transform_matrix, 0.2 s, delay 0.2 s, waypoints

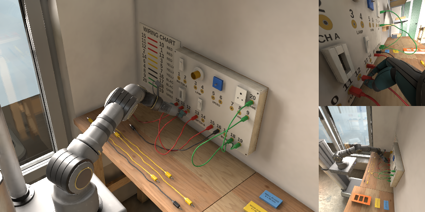R 652 175 129, 79 0 -62, 0 -100 0, 1, tips 14 30 104, 14 49 105, 6 38 53. Base. Camera -183 -690 993, 52 64 -57, 77 -63 0
matrix: 0.618 0.000 0.786 0.652 0.000 -1.000 0.000 0.175 0.786 0.000 -0.618 0.129; gripper: 0.001; thumb: 0.014 0.030 0.104; index: 0.014 0.049 0.105; middle: 0.006 0.038 0.053
base: 0.000 0.000 0.000

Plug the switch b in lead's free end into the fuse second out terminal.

matrix: 0.618 -0.006 0.786 0.666 -0.005 -1.000 -0.003 0.176 0.786 -0.002 -0.618 0.129; gripper: 0.000; thumb: 0.016 0.052 0.095; index: 0.017 0.028 0.094
